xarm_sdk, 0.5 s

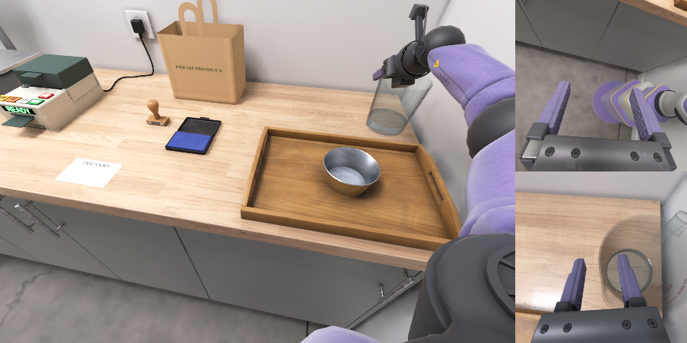R 393 -622 158, 63 -48 -62, -56 -82 7, 36. L 246 303 188, 47 -56 -68, -65 -75 16, 68. Camera 103 -46 408, 57 -39 -72, -56 -83 0
right.set_servo_cartesian([393.5, -621.9, 157.7, 173.7, -51.7, -29.5])
right.set_gripper_position(446)
left.set_servo_cartesian([245.9, 302.6, 188.1, 167.0, -45.5, -31.6])
left.set_gripper_position(850)

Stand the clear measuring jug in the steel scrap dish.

right.set_servo_cartesian([402.2, -628.9, 136.3, 173.6, -52.1, -29.9])
left.set_servo_cartesian([245.4, 302.7, 188.2, 166.9, -45.6, -31.6])
